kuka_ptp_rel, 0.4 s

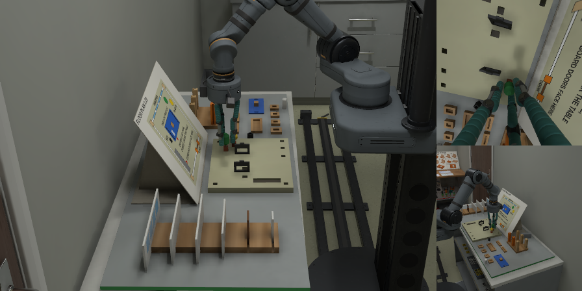R joints 62 -87 35 101 -12 50 42, 478 31 71, 0 2 -100, 51 86 1, 28. Torso joints 700. Base. Camera 334 1670 958, 9 -87 -48, -100 -8 -4

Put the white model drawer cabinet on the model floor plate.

PTP_REL {A1 -0.23, A2 0.22, A3 -0.71, A4 -0.03, A5 -0.27, A6 0.87, A7 -0.22}
GRIP(31.2)
